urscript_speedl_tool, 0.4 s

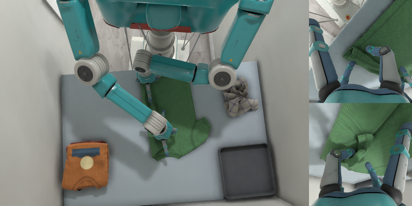R 50 1098 12, 22 96 -15, 97 -21 10, 39, tips 0 -26 123, 95 0 110, 0 26 123, -95 0 110. L -27 1108 246, 8 99 -13, 99 -6 11, 38, tips 0 26 123, 96 0 108, 0 -26 123, -96 0 108. Base. Camera 1932, 0 99 13, 100 0 0

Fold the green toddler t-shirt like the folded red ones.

speedl(in_tool([0.002, 0.037, 0.008, -0.08, -0.02, 0.01]), a=5) # right
rq_move(177) # right
set_thumb([0.000, 0.000, 0.000]) # right
set_index([0.000, 0.000, 0.000]) # right
set_middle([0.000, 0.000, 0.000]) # right
set_ring([0.000, 0.000, 0.000]) # right
speedl(in_tool([-0.001, 0.045, 0.002, -0.12, 0.05, 0.00]), a=5) # left
rq_move(178) # left
set_thumb([0.000, 0.000, 0.000]) # left
set_index([0.000, 0.000, 0.000]) # left
set_middle([0.000, 0.000, 0.000]) # left
set_ring([0.000, 0.000, 0.000]) # left
set_base([0.000, 0.000, 0.000])
